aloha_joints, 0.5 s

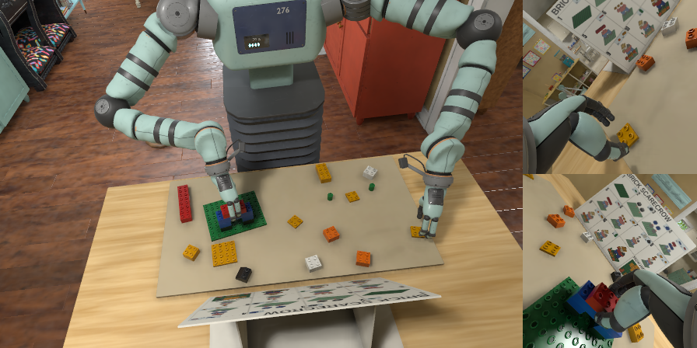R joints 37 52 -58 120 44 -81 87, 422 -152 860, 1 0 -100, 98 21 1, 26, tips 12 21 104, 17 59 105, 3 59 105. L joints 64 69 -96 91 49 -25 66, 518 325 829, 0 -1 -100, -97 24 0, 40, tips 13 -13 104, 18 -65 105, 4 -65 105. Torso joints 300. Base. Camera 965 -72 1594, -67 0 -75, 9 99 -8
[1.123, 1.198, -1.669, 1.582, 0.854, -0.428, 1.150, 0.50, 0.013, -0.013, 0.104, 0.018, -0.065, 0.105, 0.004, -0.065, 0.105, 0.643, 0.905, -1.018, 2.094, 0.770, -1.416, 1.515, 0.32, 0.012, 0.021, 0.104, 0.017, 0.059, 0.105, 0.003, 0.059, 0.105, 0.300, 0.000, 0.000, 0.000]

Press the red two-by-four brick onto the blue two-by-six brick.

[1.121, 1.202, -1.666, 1.587, 0.850, -0.430, 1.153, 0.50, 0.013, -0.012, 0.104, 0.018, -0.065, 0.105, 0.004, -0.065, 0.105, 0.674, 0.958, -0.992, 2.158, 0.852, -1.432, 1.484, 0.40, 0.012, 0.018, 0.104, 0.017, 0.061, 0.105, 0.003, 0.062, 0.105, 0.300, 0.000, 0.000, 0.000]
